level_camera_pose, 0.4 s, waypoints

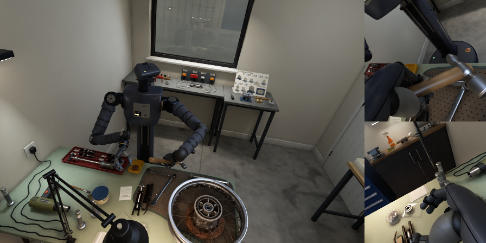R -251 956 909, 61 50 -61, -71 0 -70, 43, tips 15 17 124, 23 76 125, 6 76 125, -10 40 66, -22 39 59. L 31 971 956, -1 100 0, 51 0 -86, 0, tips 15 -52 120, 21 -53 125, 4 -42 121, -13 -47 121, -27 -46 108. Base. Camera 1157, 6 54 84, 99 -11 0
R437739477561550439429500430043t500500500i500500500m500500500r500500500l500500500 L508743489499600500551500414000t500500500i500500500m500500500r500500500l500500500 B500500500

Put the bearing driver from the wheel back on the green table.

Rm500500501 L508742489500600500551500414000t509473483i497531481m501503497l499501500 B500500354
